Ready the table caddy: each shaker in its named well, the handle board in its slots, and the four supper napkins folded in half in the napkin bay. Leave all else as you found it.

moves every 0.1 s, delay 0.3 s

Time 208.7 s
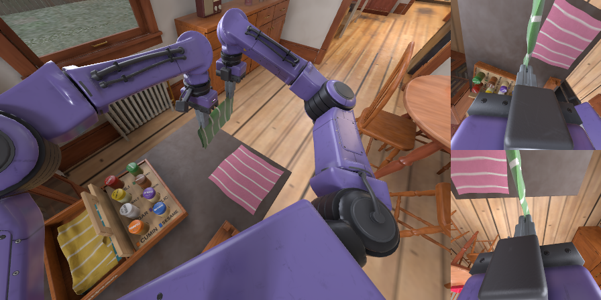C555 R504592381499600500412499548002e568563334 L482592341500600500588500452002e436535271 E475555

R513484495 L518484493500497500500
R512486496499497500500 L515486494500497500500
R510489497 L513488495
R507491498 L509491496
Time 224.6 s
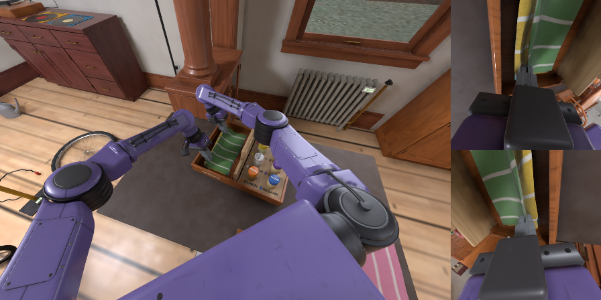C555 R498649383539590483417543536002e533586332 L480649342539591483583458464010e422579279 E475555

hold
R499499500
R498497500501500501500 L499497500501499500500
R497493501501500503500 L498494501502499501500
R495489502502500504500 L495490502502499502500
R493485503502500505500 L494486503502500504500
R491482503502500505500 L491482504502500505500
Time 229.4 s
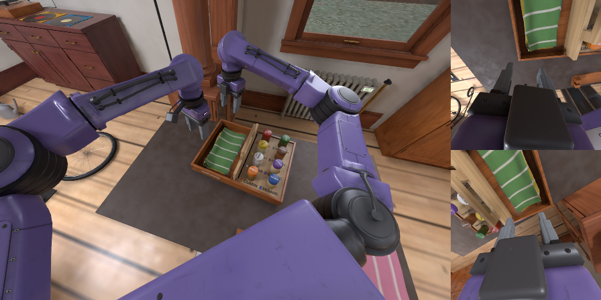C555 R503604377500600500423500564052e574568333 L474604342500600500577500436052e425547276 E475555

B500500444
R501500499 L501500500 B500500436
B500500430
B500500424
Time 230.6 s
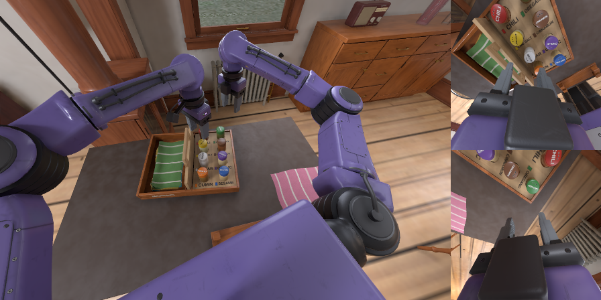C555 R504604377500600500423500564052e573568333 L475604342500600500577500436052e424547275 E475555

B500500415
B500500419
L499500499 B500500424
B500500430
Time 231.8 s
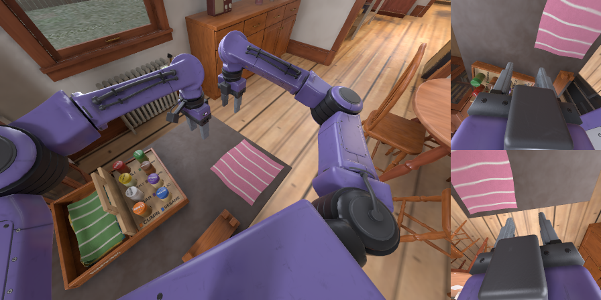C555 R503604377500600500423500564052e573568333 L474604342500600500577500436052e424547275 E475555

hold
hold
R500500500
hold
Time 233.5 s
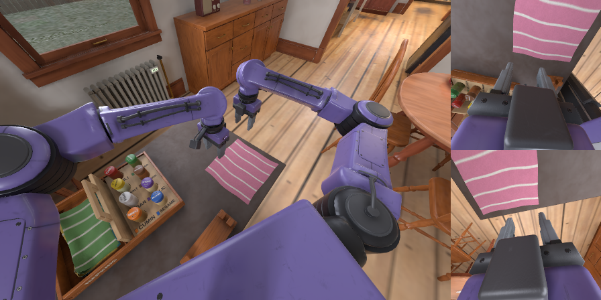C555 R519619364500600501423500564052e591573325 L490618329500600500577500436052e427548276 E475555

R519553484 L519554483
R513552489 L513552489e512524507
R507548493 L507548493e509527507
R504543496 L504543497
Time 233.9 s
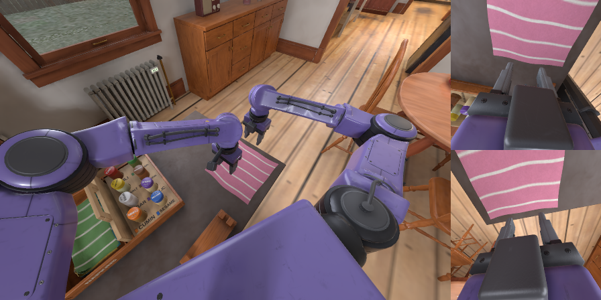C555 R529633355500600500423500564052e602576317 L500633321500600500577500436052e432552279 E475555

R501537499 L501537499
R500531500 L500530499
R500526500 L499524499
R500521500 L500518499
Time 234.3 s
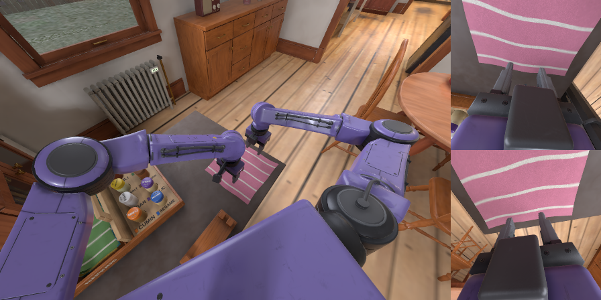C555 R532648353500600500423500564052e605578314 L503648319500600499577500436052e435560281 E475555

R500517499 L500513500
R500514499e499506500 L500509500
R500510500e499506500
R500507500
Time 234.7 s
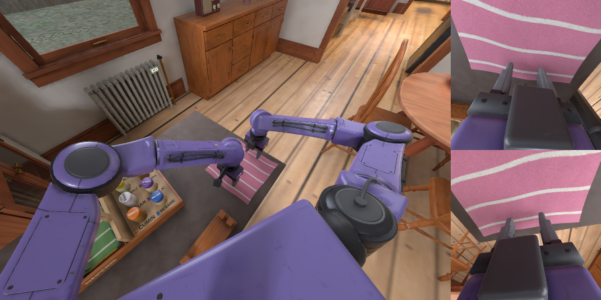C555 R532656353500600500423500564052e604580315 L503655318500600500577500436052e437564282 E475555

L500502500
R500502500
hold
hold
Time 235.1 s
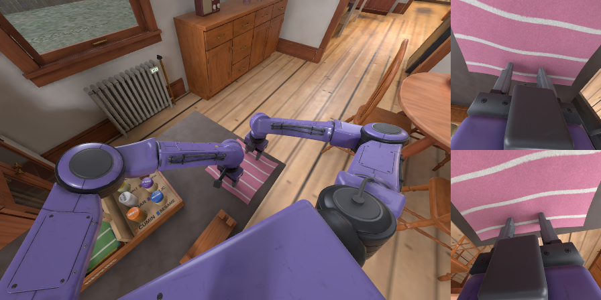C555 R532659353500600500423500564052e603582315 L503657318500600500577500436052e437565282 E475555

hold
R500502500500500500497
hold
R500501500500500500497
hold
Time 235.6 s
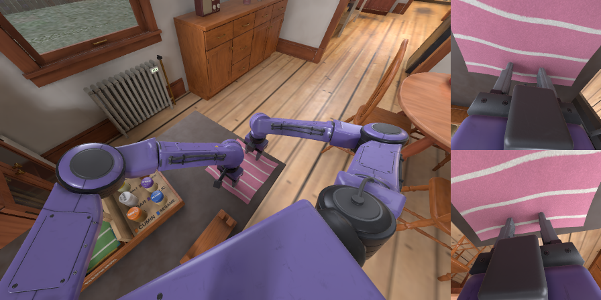C555 R532659353500600500423500564052e603582315 L503657319500600500577500436052e437565282 E475555

R500501500500500500497
hold
R500502500500500500497
hold
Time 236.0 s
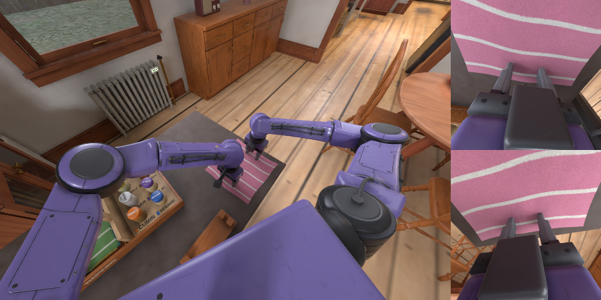C555 R532659353500600500423500564045e603582315 L503657319500600500577500436052e437565282 E475555

R500502500500500500497
hold
R500501500500500500497
hold
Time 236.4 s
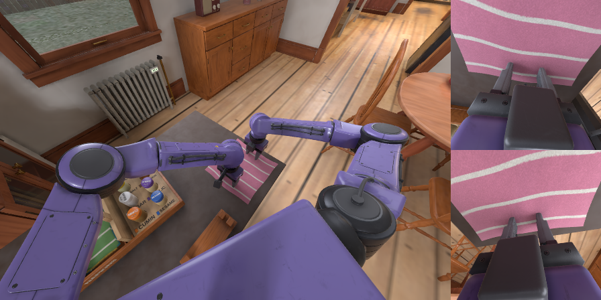C555 R532659353500600500423500564040e603582315 L503657319500600500577500436052e437565282 E475555

R500501500500500500497
hold
R500502500500500500497
hold
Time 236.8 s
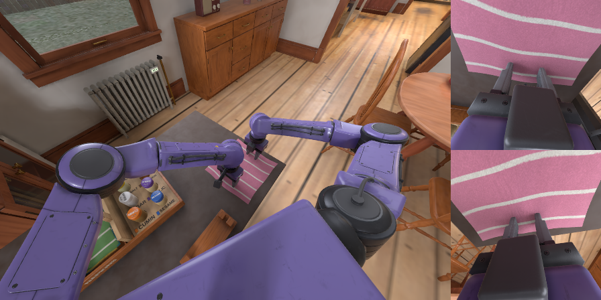C555 R532659353500600500423500564035e603582315 L503657319500600500577500436052e437565282 E475555

R500502500500500500497
hold
R500501500500500500497
hold
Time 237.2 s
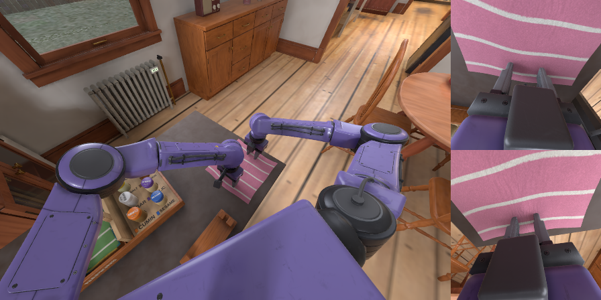C555 R532659353500600500423500564030e603582315 L503657319500600500577500436052e437565282 E475555

R500501500500500500497
hold
R500502500500500500497
hold
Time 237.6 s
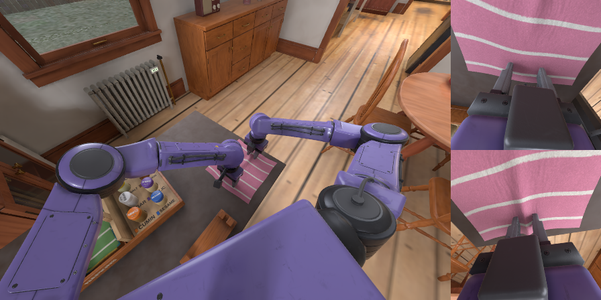C555 R532659353500600500423500564025e603582315 L503657319500600500577500436052e437565282 E475555

R500502500500500500497
hold
R500501500500500500497
hold
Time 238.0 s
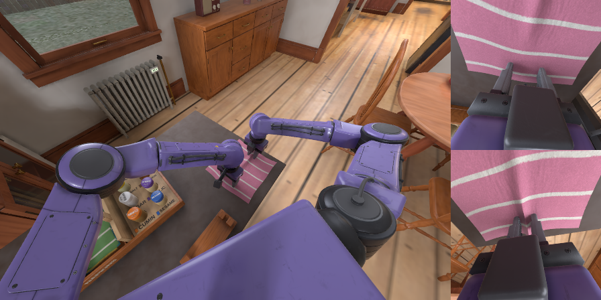C555 R532659353500600501423500564021e603582315 L503657319500600500577500436052e437565282 E475555

R500501500500500500497
hold
R500502500500500500497
hold
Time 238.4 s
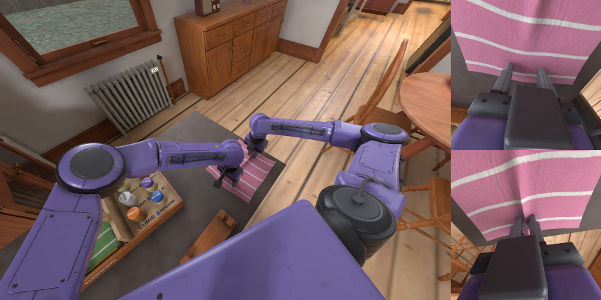C555 R532659353500600500423500564016e603582315 L503657319500600500577500436052e437565282 E475555

R500502500500500500497
hold
R500501501500500500497
hold
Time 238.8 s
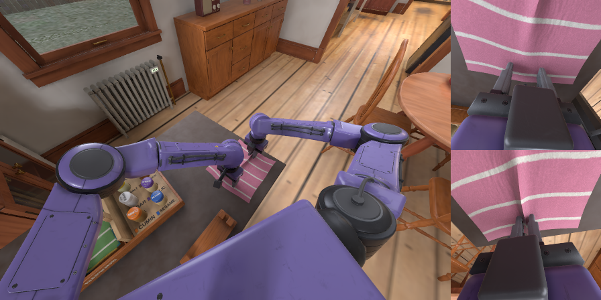C555 R532659353500600501423500564011e603582315 L503657319500600500577500436052e437565282 E475555

R500501501500500500497
hold
hold
hold
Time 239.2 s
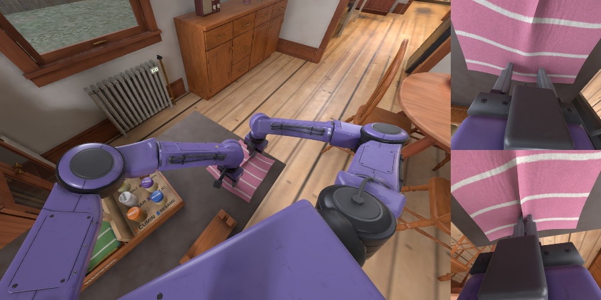C555 R532659353500600500423500564002e603582315 L503657319500600500577500436052e437565282 E475555

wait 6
L499502499
L499505499
L499507499
hold
L500504500
hold
hold
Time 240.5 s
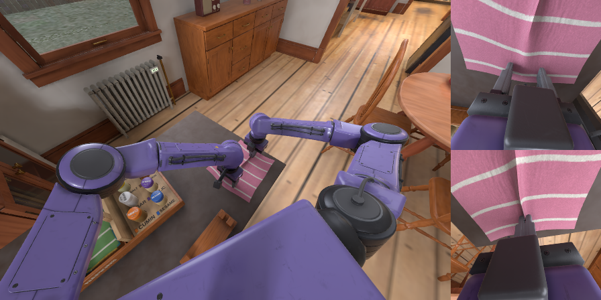C555 R532659353500600500423500564002e603582315 L503658318500600500577500436052e437566282 E475555

L500502500500500500497
hold
hold
L500502501500500500497
hold
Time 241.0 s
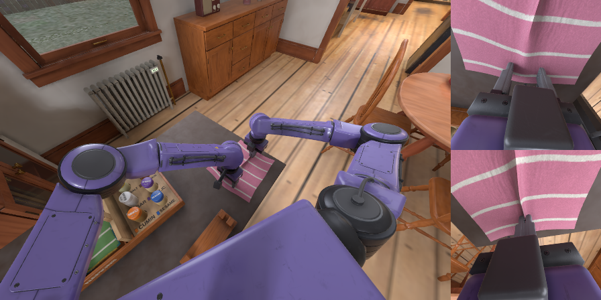C555 R532659354500600501423500564002e603582316 L503659318500600500577500436050e438566282 E475555

L499502501500500500497
hold
L500502500500500500497
hold
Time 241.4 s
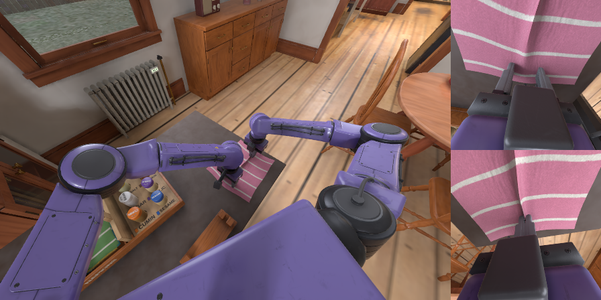C555 R532659354500600501423500564002e603582316 L503659318500600500577500436045e438566282 E475555

L500502500500500500497
hold
L500502500500500500497
hold
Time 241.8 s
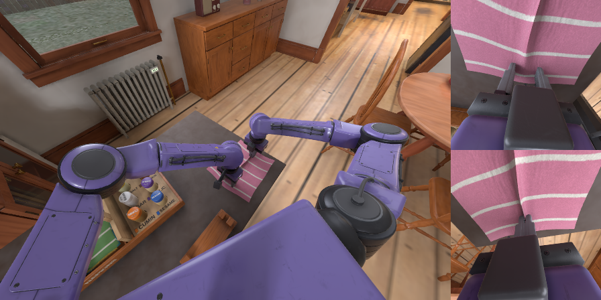C555 R532659354500600501423500564002e603582316 L503659318500600500577500436041e438566282 E475555

L499502500500500500497
hold
L499502501500500500497
hold
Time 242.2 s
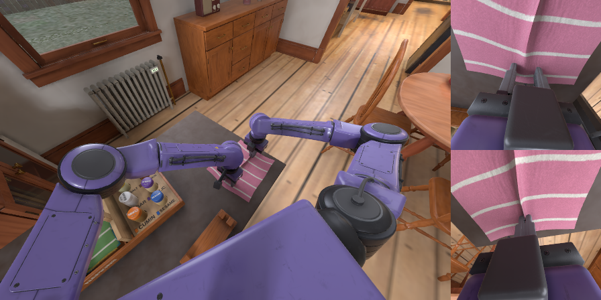C555 R532659354500600501423500564002e603582316 L503659318500600500577500436036e437566282 E475555

L500502500500500500497
hold
L500502500500500500497
hold
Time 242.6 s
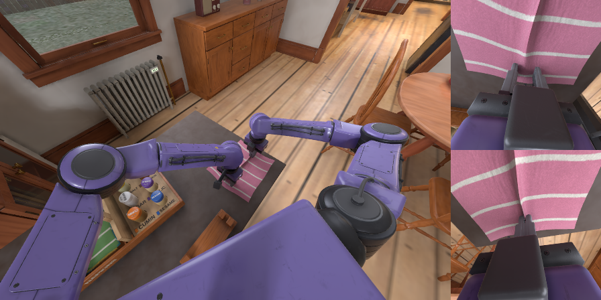C555 R532659354500600501423500564002e603582316 L503659318500600500577500436031e437566282 E475555

L500502500500500500497
hold
L500502500500500500497
hold
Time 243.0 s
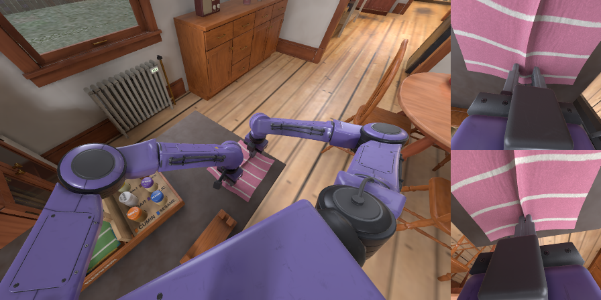C555 R532659354500600501423500564002e603582316 L503659318500600500577500436027e437566282 E475555

L500502500500500500497
hold
L500502500500500500497
hold
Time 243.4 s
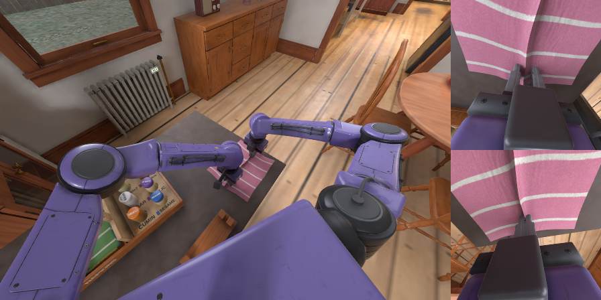C555 R532659354500600501423500564002e603582316 L503659318500600500577500436022e437566282 E475555

L499502501500500500497
Le498503500
L499502501500500500497
hold
